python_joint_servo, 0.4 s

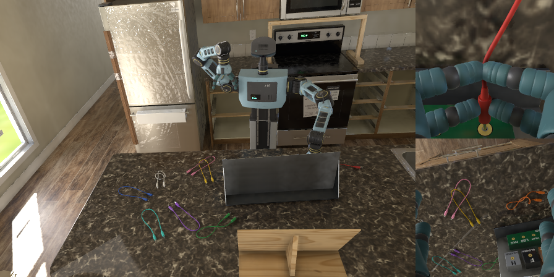R joints -16 142 57 92 -36 108 136, 363 -195 450, 0 0 -100, 0 100 0, 112, tips 19 -66 131, 19 66 131, -19 66 131, -19 -66 131. L joints 96 34 -117 53 -72 74 118, 608 320 59, 1 0 -100, -23 97 0, 0, tips 19 4 108, 19 -7 108, -19 -10 106, -19 10 106. Torso joints 764. Base. Camera 1970 147 1146, -81 -24 -54, -23 97 -8
right.servo_j([-0.288, 2.481, 0.994, 1.601, -0.631, 1.889, 2.371])
right.gripper.move(0.112)
right.move_thumb(0.019, -0.066, 0.131)
right.move_index(0.019, 0.066, 0.131)
right.move_middle(-0.019, 0.066, 0.131)
right.move_ring(-0.019, -0.066, 0.131)
left.servo_j([1.682, 0.600, -2.039, 0.927, -1.254, 1.299, 2.063])
left.gripper.move(0.000)
left.move_thumb(0.019, 0.004, 0.108)
left.move_index(0.019, -0.007, 0.108)
left.move_middle(-0.019, -0.010, 0.106)
left.move_ring(-0.019, 0.010, 0.106)
torso.move(0.764)
base.move(0.000, 0.000, 0.000)

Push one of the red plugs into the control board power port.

right.servo_j([-0.290, 2.482, 0.994, 1.599, -0.631, 1.889, 2.370])
left.servo_j([1.642, 0.533, -2.023, 0.784, -1.235, 1.312, 1.996])
left.move_thumb(0.019, -0.009, 0.096)
left.move_index(0.019, 0.013, 0.088)
left.move_middle(-0.019, 0.007, 0.091)
left.move_ring(-0.019, -0.007, 0.091)
